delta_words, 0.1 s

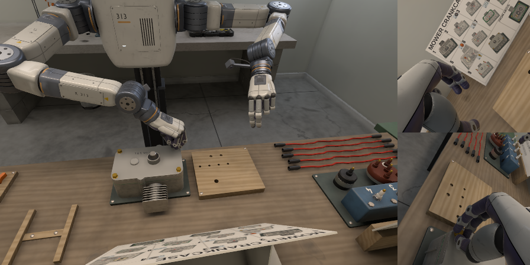R -69 489 528, 3 100 0, 100 -3 2, 0, tips 15 42 122, 24 56 124, 6 53 123, -10 43 56, -22 41 51. L 194 386 540, 15 94 -30, 29 25 92, 50, tips 15 -15 124, 24 -79 126, 6 -79 125, -10 -40 66, -21 -39 60. Base. Camera 604, 2 63 77, 100 -3 0

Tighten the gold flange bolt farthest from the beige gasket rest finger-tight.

R right 3 down 6 away 3 cw 17t501503499i499499500m500501500r500500500l501500500 L right 2 down 2 near 1 tipaway 0 open 1t500500500i500500500m500499500r500500499l500500500 B500500500
